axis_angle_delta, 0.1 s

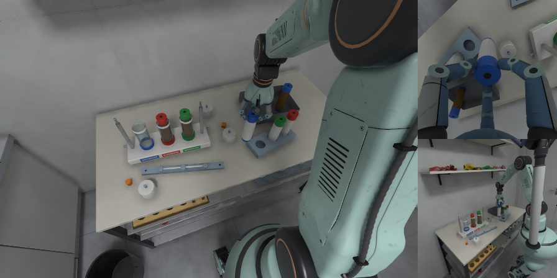R 424 -118 236, 0 -1 -100, 89 46 0, 37, tips 0 -26 146, 23 13 146, -23 13 146. Base. Head -19 55. Camera 38 187 747, 54 -19 -82, -33 -95 0

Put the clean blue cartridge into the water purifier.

position: 0.8 5.6 1.8; rotation: 0.04 -0.02 1.00 5.5; gripper: 2.2; thumb: 0.0 0.8 -0.3; index: -1.1 -0.7 -0.5; middle: 1.0 -0.6 -0.4
base: 0.0 0.0 0.0
